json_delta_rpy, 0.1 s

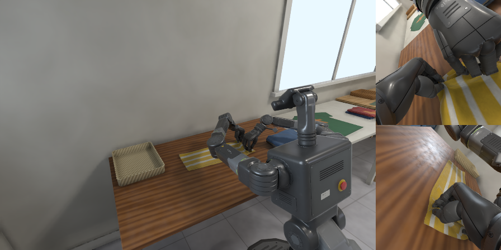R 489 -101 18, 1 15 -99, 3 99 15, 0, tips 16 37 124, 22 50 126, 3 49 126, -13 48 122, -28 49 109. L 608 -121 20, 0 -6 -100, 3 100 -6, 0, tips 15 -38 124, 21 -49 125, 4 -48 124, -12 -46 121, -28 -49 109. Base. Camera -310 699 701, 83 -38 -41, -44 -90 -5

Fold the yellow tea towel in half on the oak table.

{"right": {"position": {"x": 0.2, "y": -1.5, "z": -0.2}, "rotation": {"roll": -0.8, "pitch": 0.1, "yaw": 0.0}, "grip": 0.19, "thumb": {"thumb_x": -2.0, "thumb_y": -25.5, "thumb_z": 7.0}, "index": {"index_x": 0.6, "index_y": 21.1, "index_z": 3.0}, "middle": {"middle_x": -0.5, "middle_y": 16.5, "middle_z": 2.0}, "ring": {"ring_x": -0.1, "ring_y": 10.5, "ring_z": 0.1}, "little": {"little_x": 0.5, "little_y": 13.6, "little_z": -0.4}}, "left": {"position": {"x": 0.3, "y": -1.8, "z": -0.1}, "rotation": {"roll": 0.2, "pitch": -0.1, "yaw": 0.0}, "grip": 0.20, "thumb": {"thumb_x": -2.2, "thumb_y": 25.9, "thumb_z": 7.0}, "index": {"index_x": 1.0, "index_y": -22.3, "index_z": 3.6}, "middle": {"middle_x": -0.4, "middle_y": -17.3, "middle_z": 1.9}, "ring": {"ring_x": -0.2, "ring_y": -13.0, "ring_z": -0.3}, "little": {"little_x": 0.8, "little_y": -12.0, "little_z": -0.7}}}
